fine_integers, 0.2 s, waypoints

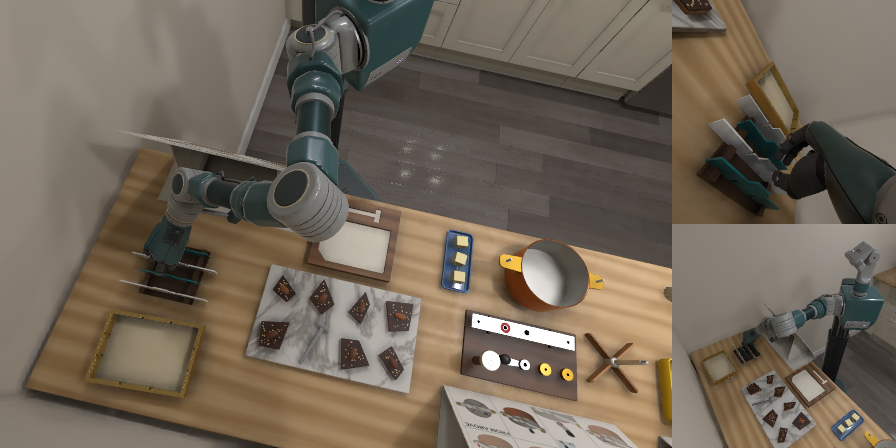R 98 -638 78, -29 -35 -89, 63 -77 9, 13, tips 15 33 124, 24 61 126, 6 61 125, -9 40 66, -21 39 60. Base. Camera 491 -525 935, -23 28 -93, 64 76 7
9813,-63837,7752,26900,9201,-5852,1330,1488,3275,12432,2377,6064,12583,584,6147,12489,-950,4034,6581,-2126,3945,5982,0,0,0

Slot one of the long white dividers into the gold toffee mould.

9811,-64161,6304,26900,9190,-5866,1353,1483,3264,12434,2297,6118,12585,580,6093,12480,-951,4038,6516,-2109,3945,5993,5,3,-1
